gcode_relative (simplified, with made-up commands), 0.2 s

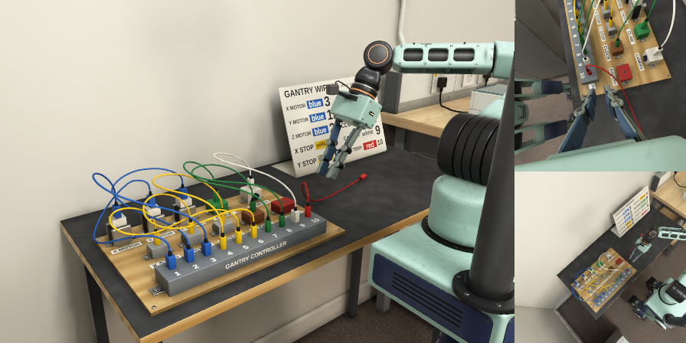R 391 -20 133, 0 50 -87, 100 3 2, 21. Base. Camera -309 676 514, 76 -53 -37, -58 -82 -1

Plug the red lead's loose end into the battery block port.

G91 G1 X23.7 Y-46.2 Z0.0 A-8.0 B-0.4 C0.9 S21.0
